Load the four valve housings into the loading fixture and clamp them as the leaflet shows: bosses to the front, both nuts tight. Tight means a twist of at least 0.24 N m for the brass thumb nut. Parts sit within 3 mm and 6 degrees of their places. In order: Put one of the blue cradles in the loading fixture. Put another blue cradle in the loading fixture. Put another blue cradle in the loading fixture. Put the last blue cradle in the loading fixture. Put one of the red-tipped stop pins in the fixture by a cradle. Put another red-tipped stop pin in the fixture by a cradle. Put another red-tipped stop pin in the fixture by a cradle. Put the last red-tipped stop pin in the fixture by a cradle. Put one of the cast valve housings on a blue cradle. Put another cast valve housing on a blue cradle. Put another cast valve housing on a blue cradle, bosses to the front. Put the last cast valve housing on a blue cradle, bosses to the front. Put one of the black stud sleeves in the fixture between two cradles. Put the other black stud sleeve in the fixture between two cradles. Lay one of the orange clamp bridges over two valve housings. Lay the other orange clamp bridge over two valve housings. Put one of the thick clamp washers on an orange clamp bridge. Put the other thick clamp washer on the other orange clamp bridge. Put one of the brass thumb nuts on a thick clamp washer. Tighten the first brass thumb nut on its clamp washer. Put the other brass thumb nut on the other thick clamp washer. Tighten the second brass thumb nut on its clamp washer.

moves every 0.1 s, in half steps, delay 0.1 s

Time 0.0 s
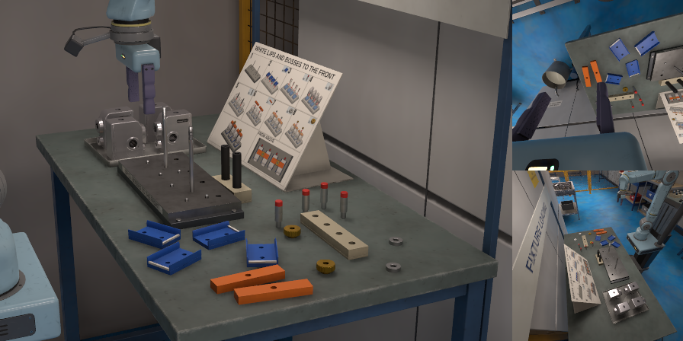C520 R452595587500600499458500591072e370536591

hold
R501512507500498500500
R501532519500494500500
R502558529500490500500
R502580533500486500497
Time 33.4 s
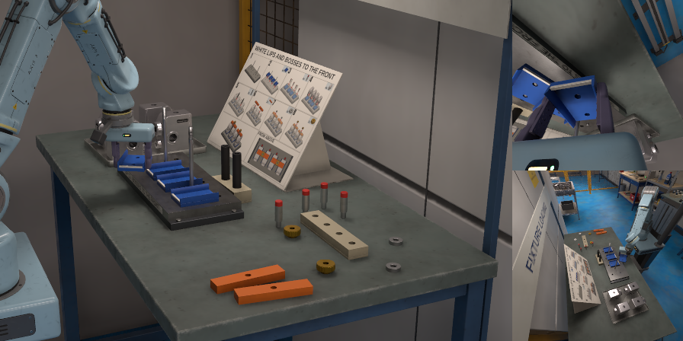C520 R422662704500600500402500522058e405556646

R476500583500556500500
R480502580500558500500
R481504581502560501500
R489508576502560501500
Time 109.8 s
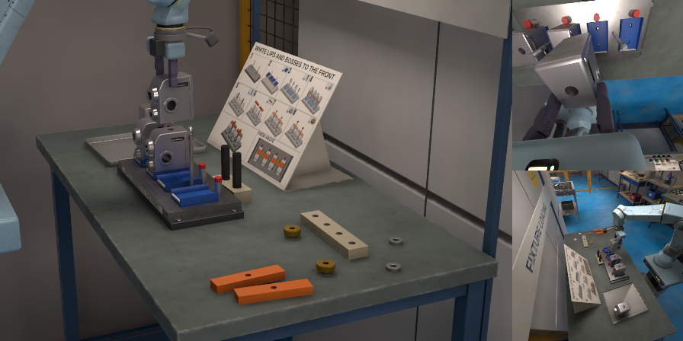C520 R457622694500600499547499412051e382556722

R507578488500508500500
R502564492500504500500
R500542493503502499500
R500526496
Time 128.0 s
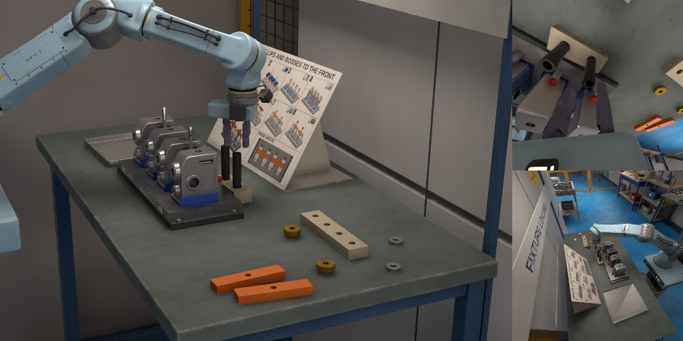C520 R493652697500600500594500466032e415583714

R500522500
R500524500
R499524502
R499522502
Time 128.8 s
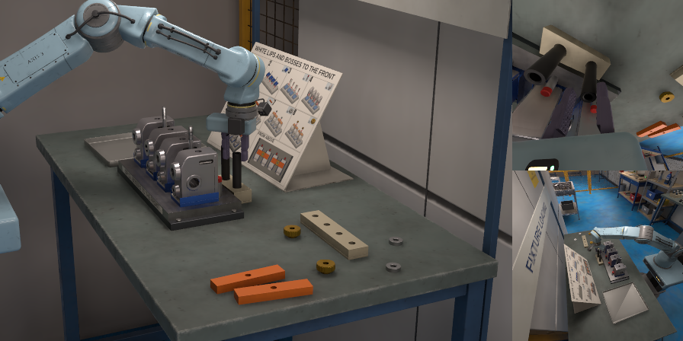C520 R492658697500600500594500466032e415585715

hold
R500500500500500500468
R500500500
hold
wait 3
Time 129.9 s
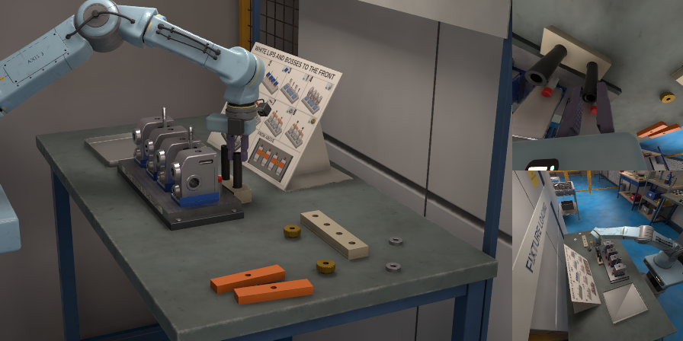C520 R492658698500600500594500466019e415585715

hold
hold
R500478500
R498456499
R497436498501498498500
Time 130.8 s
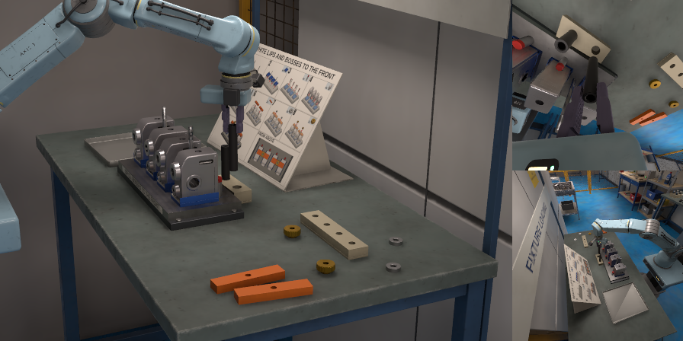C520 R487635696501600500598499480019e408574712

R460416486499460502500
R458416485499458502500
R460416486500456500500
R460424486500456500500
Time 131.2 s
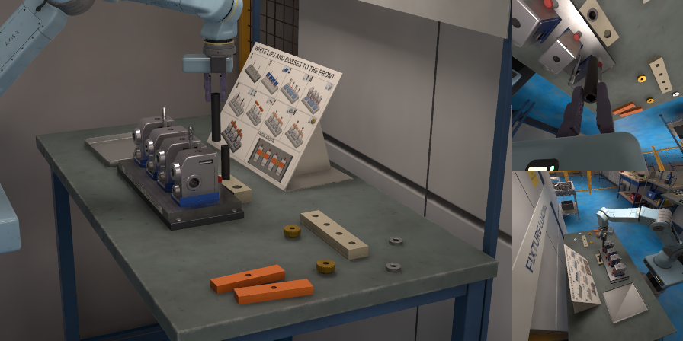C520 R478617693501600500599499512019e398562706

R460434486499456502500
R460460486499460502500
R461484487499466502500
R469500489500478500500
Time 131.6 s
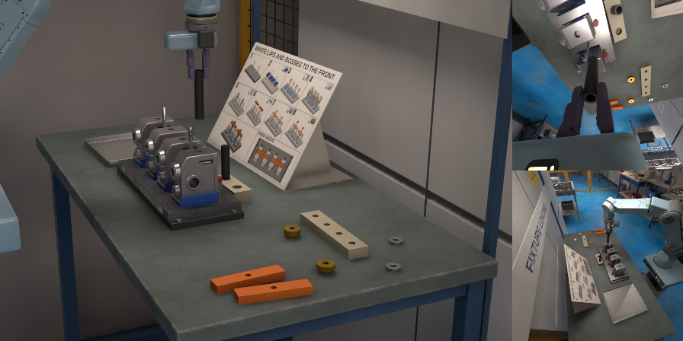C520 R469609690500600500592500539019e389554702

R478504494500486500500
R489504498
R498502499
hold
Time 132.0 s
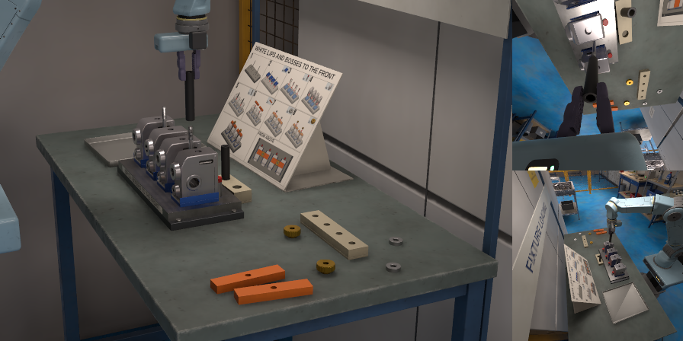C520 R467610689500600500591500542019e387552701

hold
R500510500
R499520502
R499524502
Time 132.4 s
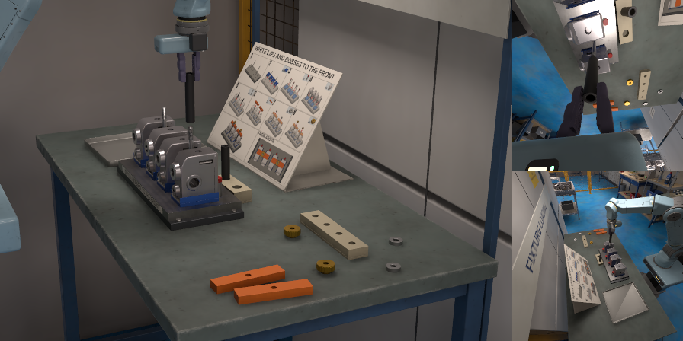C520 R467612689500600500591500542019e387552701

R500522500
R501514498
R500506500
hold
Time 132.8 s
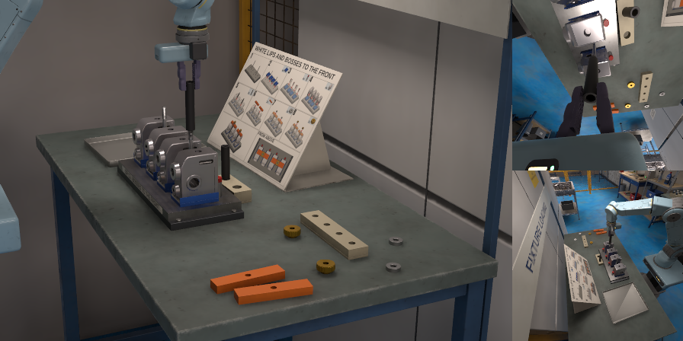C520 R467615689500600500591500542019e387553702

hold
R500514500
R500532500
R502550501
R500562500
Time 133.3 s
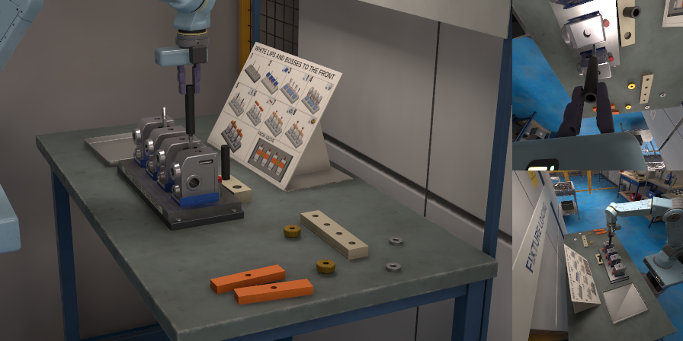C520 R467622689500600500591500542019e388554703

R500570500
R500574500e520516518
R500574500e522518517
R500568500
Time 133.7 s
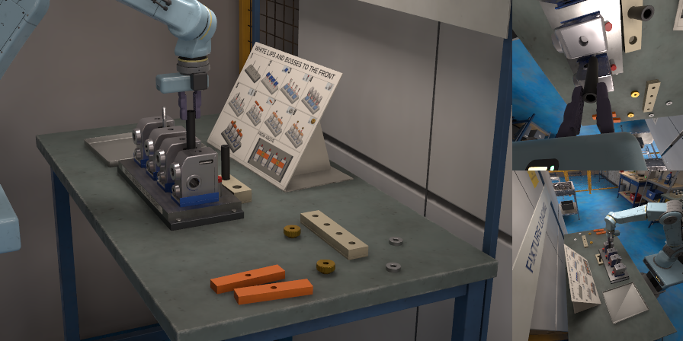C520 R467637689500600500591500542019e393557706

R498560499
R500548500
R500538500
R500528500
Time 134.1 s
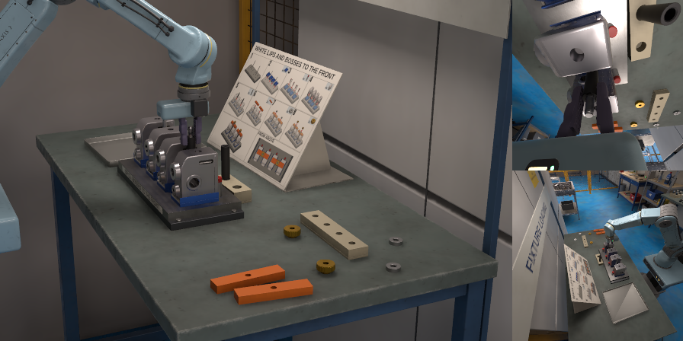C520 R467648689500600500591500542019e396560707

R500518500
R500510500500500500510
R500504500500500500508
hold
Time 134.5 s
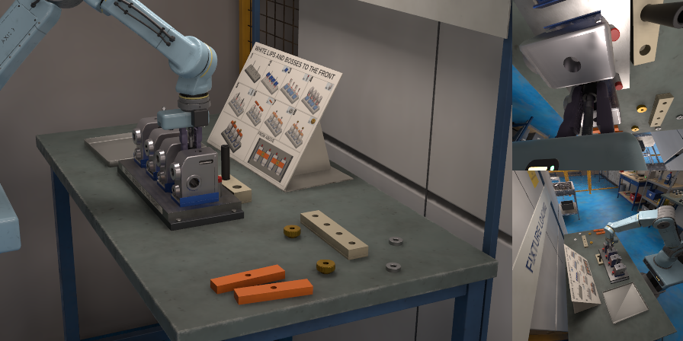C520 R467651689500600500591500542023e397561707

hold
hold
hold
R501478503
R503454506
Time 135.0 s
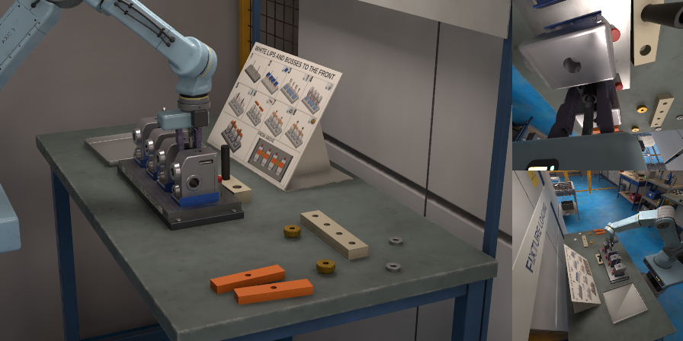C520 R467648690500600500591500542027e397561707

R500432512
R498426520500500500505
R498448547
R504484574
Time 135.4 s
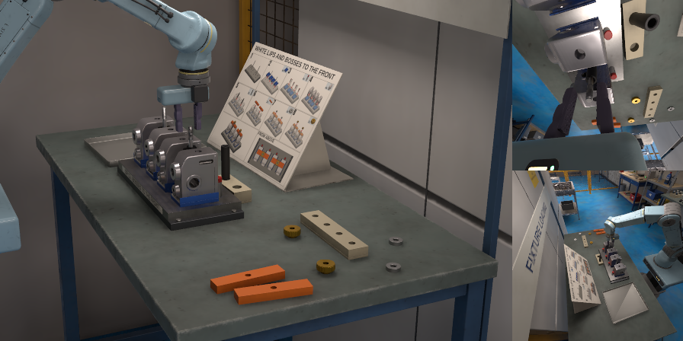C520 R467636697500600500591500542032e391557708

R523514585
R544526576
R559534555
R562538533
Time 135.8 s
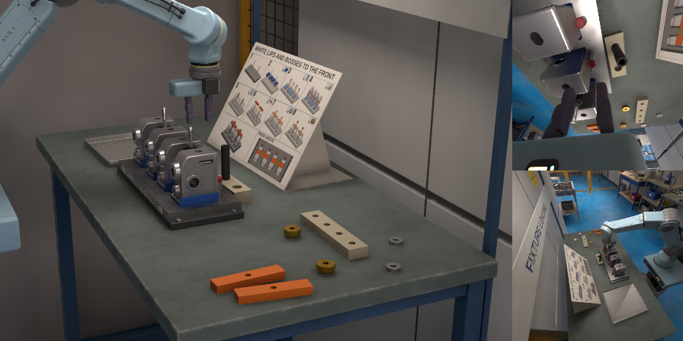C520 R475641711500600500591501542032e398564715

R553536517
R544534507
R530526504
R518516501501500498500
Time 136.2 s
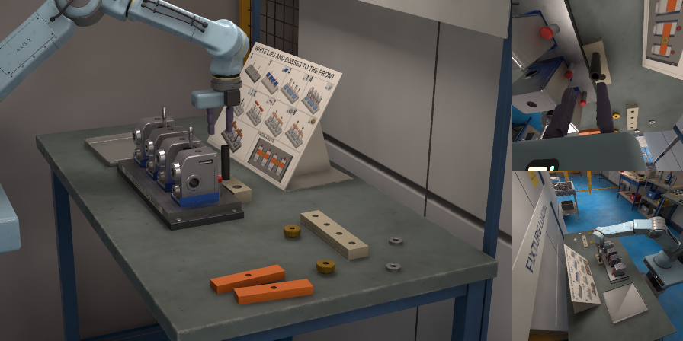C520 R485648713499600500591501542032e406574716

R507508500
hold
R500500500
hold
R500502500
R500516500
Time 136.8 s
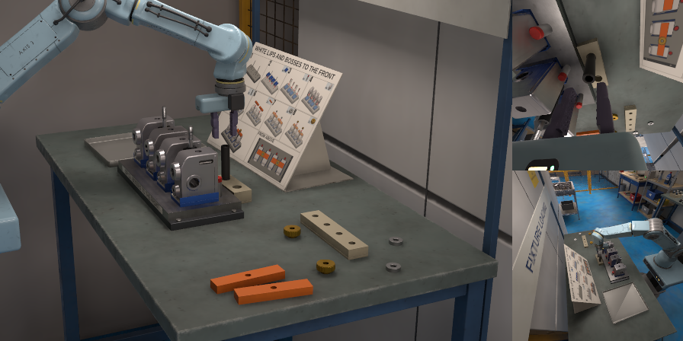C520 R486649713500600500591500542032e407574716

R499528502
R499532502
R498530499
R498524499
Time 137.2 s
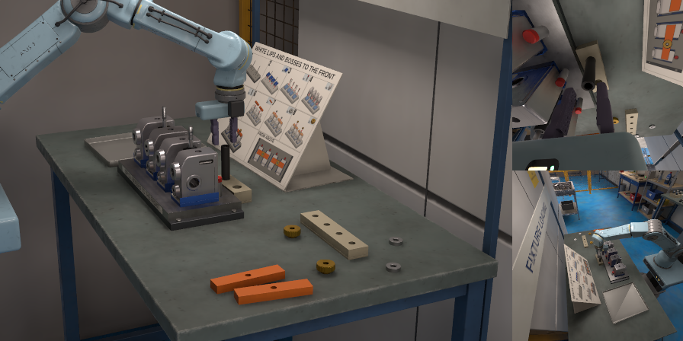C520 R486654713500600500591500542032e408576717

R500520500
R497514501
R497508498
hold
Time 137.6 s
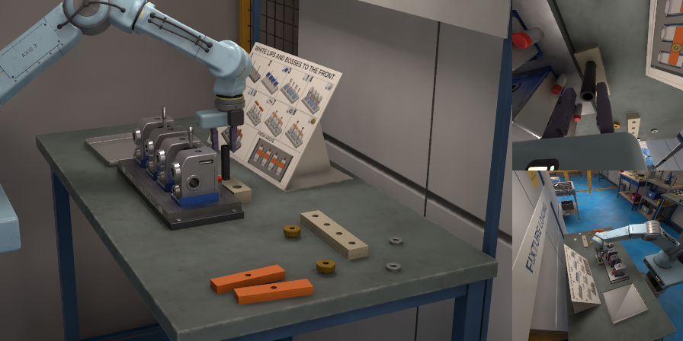C520 R485658713500600500591500542032e409577717

hold
R500500500500500500468
hold
hold
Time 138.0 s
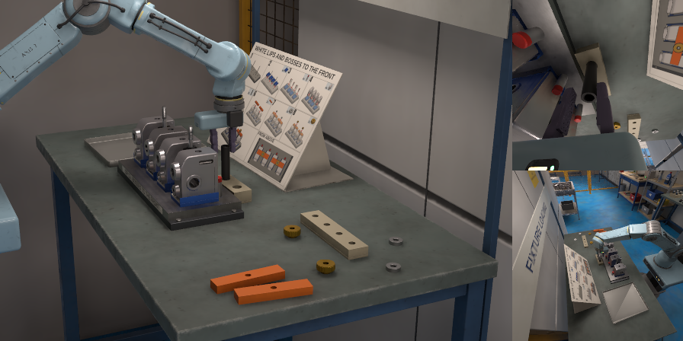C520 R485658713500600500591500542024e409577717

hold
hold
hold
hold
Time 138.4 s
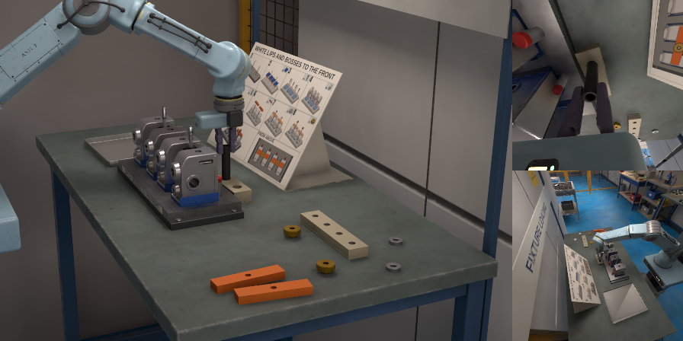C520 R485658713500600500591500542018e409577717

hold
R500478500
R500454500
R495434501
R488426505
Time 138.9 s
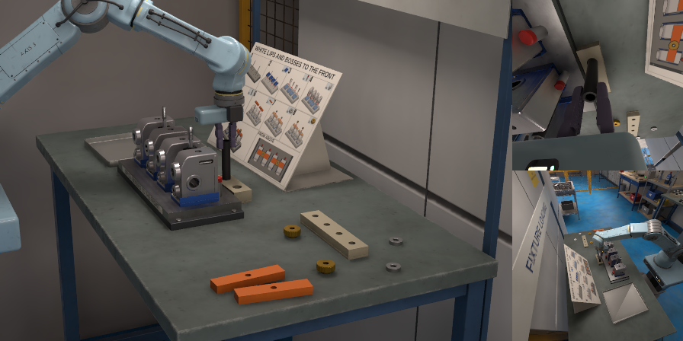C520 R485652713500600500591500542019e406574716

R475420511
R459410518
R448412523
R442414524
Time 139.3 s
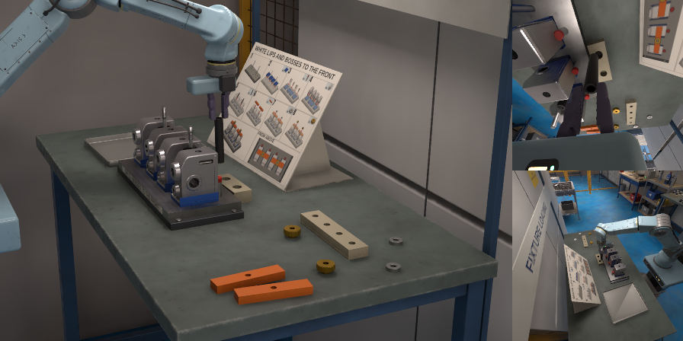C520 R477631717501600500591499542018e396563716

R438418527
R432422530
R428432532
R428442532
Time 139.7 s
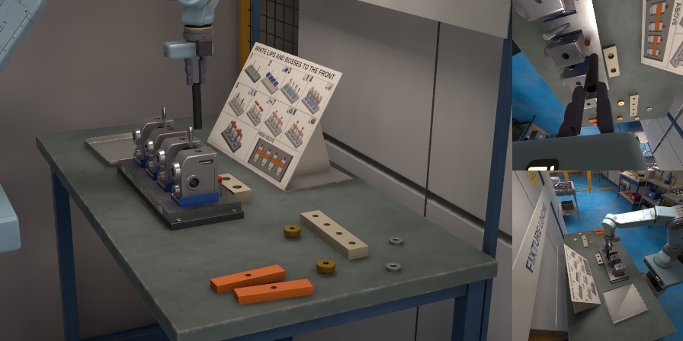C520 R462614723501600500591499542018e381553715

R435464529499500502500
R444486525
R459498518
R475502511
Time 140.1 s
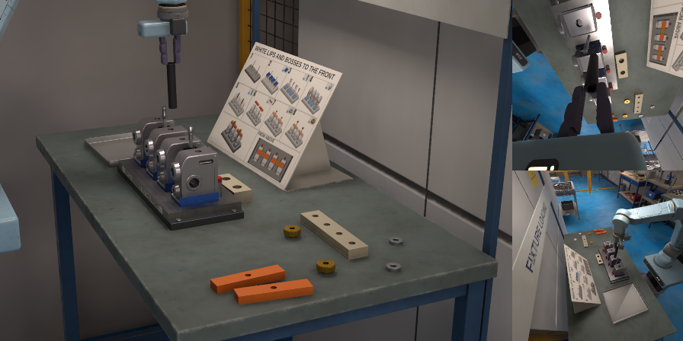C520 R451609728500600500591500542018e370547713

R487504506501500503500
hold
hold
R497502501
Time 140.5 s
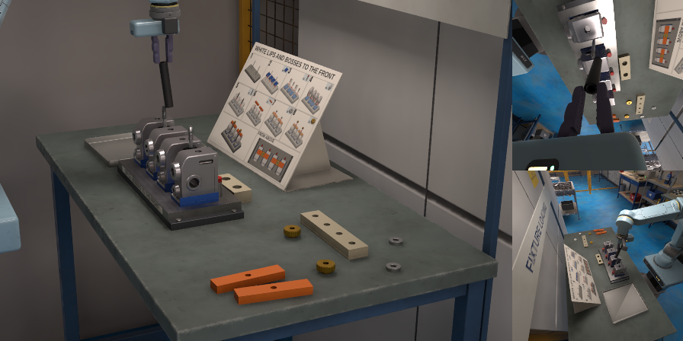C520 R449610729500600500591500542018e369547713

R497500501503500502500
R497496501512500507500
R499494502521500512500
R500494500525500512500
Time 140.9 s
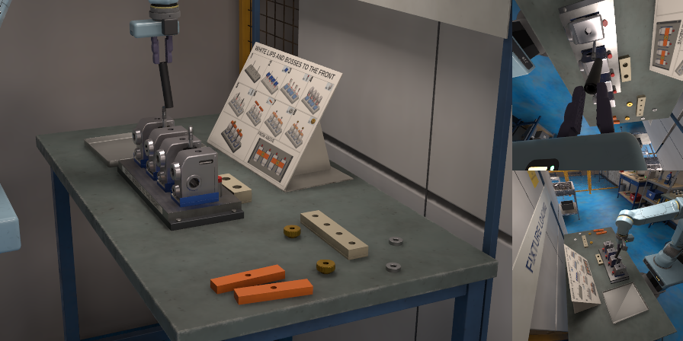C520 R449609729496600508591500542018e371547711

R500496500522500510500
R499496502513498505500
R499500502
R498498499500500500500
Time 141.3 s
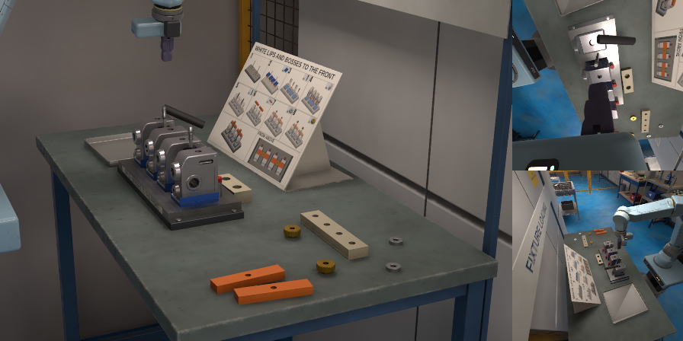C520 R449609729491598518590500543000e373547709

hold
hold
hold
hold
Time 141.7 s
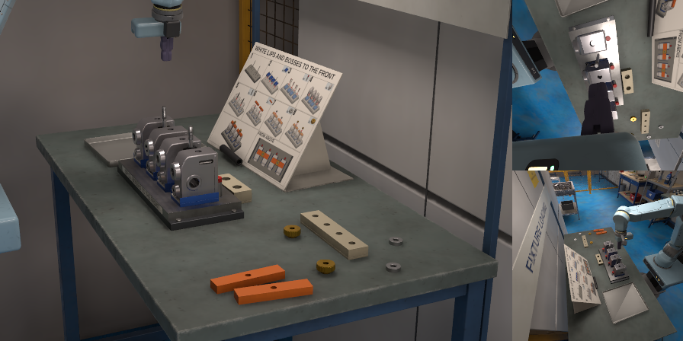C520 R448608729491598518591500542000e373547709

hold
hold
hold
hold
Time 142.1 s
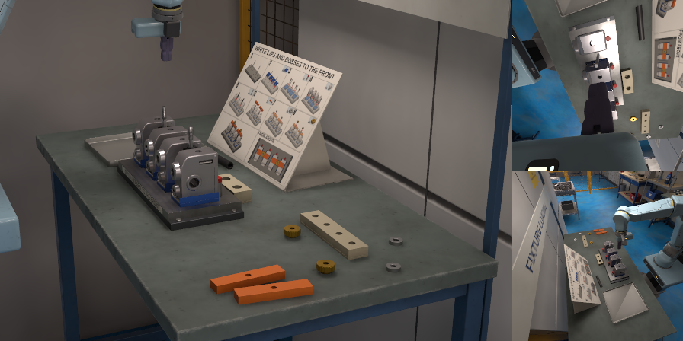C520 R449608729491598518591500542000e373547709

R511516509502500501500
R522534517503500502500
R535556527507500504500
R539568532510498503538
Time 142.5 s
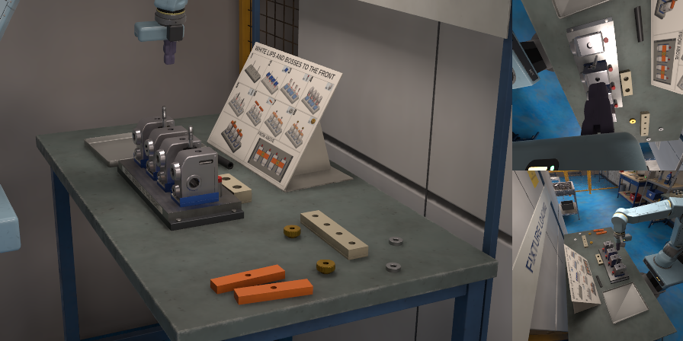C520 R452613732490598519591501543000e378550712

R545576533511498504500
R546580536513498505500
R546582536515498506500
R544578535517498507500
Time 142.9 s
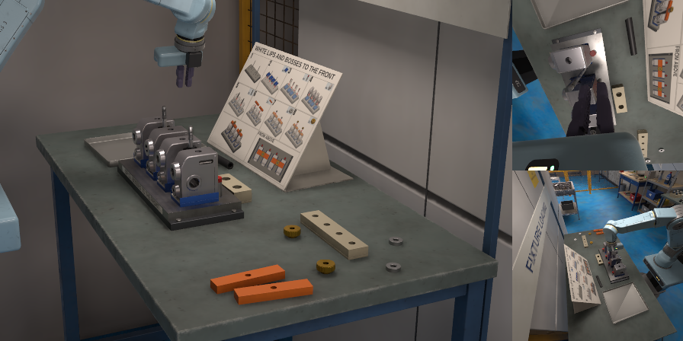C520 R462632740485594529590501544030e392560717

R546578536517500507500
R546578536515500506500
R544580535515498506500
R544580535515498506500
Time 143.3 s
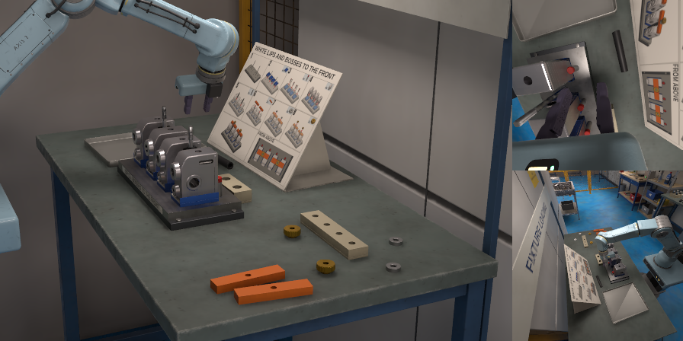C520 R471647747480590538590501545038e406575719

R543574534513498505500
R539568532511500504500
R533556526508500502500
R527546520506500501500
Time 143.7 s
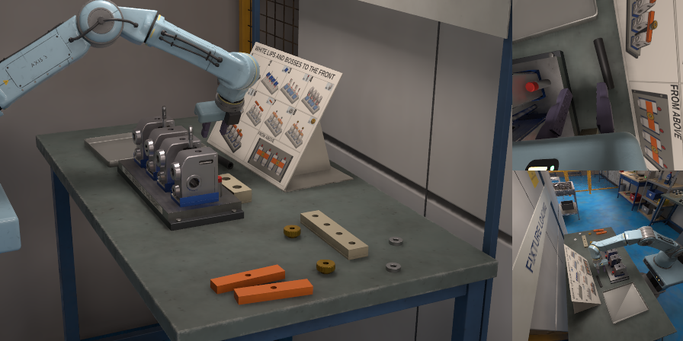C520 R480663753476586546589501545038e417591719

R519530515504500500500
R513520510
R506510506
hold
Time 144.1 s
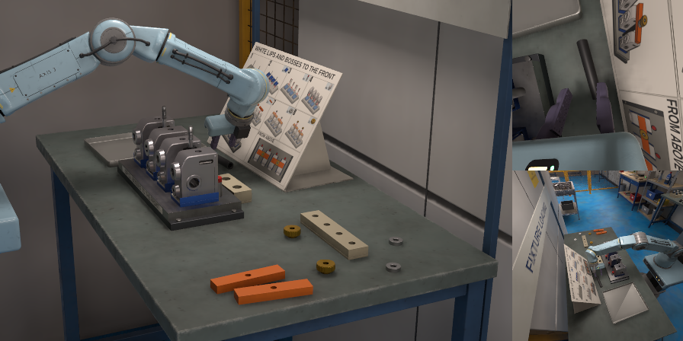C520 R483669757475584548589500546038e420597719

hold
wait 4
R499500502
hold
hold
